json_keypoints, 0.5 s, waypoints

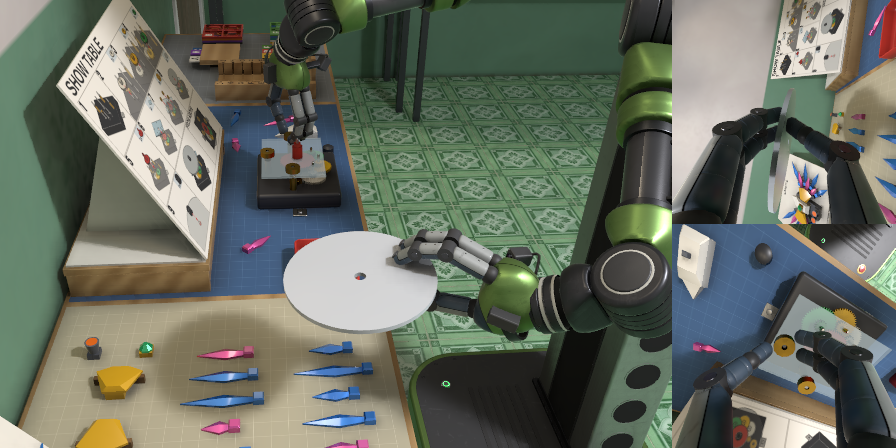R 497 -186 84, -1 1 -100, -56 83 1, 24, tips 0 -21 144, 12 20 146, -12 20 146. L 384 336 177, 88 -45 17, 15 -8 -98, 0, tips 0 9 144, 12 -7 146, -12 -6 146. Base. Camera 528 928 625, -9 -83 -56, -100 9 2
{"right": {"points": [499.2, -186.8, 203.5, 509.7, -204.4, 83.2, 485.1, -167.6, 83.8], "thumb": [0.0, -21.4, 144.4], "index": [11.5, 19.9, 145.7], "middle": [-11.5, 20.3, 146.0]}, "left": {"points": [278.8, 389.9, 156.3, 385.3, 334.9, 167.2, 382.3, 336.5, 186.9], "thumb": [0.0, 8.7, 143.8], "index": [11.5, -7.1, 145.5], "middle": [-11.5, -6.4, 145.6]}, "base": [0.0, 0.0, 0.000]}

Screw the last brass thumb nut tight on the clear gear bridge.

{"right": {"points": [498.8, -185.4, 201.1, 517.9, -187.1, 81.1, 479.6, -184.5, 81.1], "thumb": [0.0, -19.1, 145.8], "index": [11.5, 16.2, 146.6], "middle": [-11.5, 16.6, 146.5]}, "left": {"points": [278.9, 389.9, 156.4, 385.4, 334.9, 167.4, 382.3, 336.5, 187.1], "thumb": [0.0, -16.3, 129.8], "index": [11.5, 19.9, 128.5], "middle": [-11.5, 16.6, 132.6]}, "base": [-0.2, 0.0, 0.000]}
